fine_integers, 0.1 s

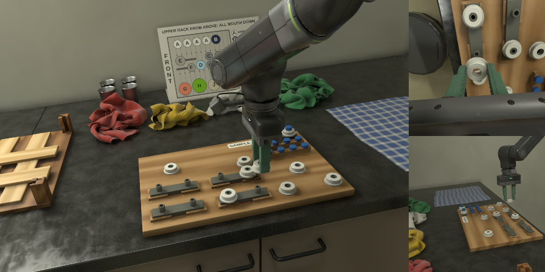R 517 245 970, 0 0 -100, 97 23 0, 32. Base. Camera -99 319 1375, 88 6 -48, 3 -100 -8
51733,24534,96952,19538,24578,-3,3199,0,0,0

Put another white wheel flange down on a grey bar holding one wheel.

51693,24686,96165,19536,24578,-3,2216,2,-1,-3
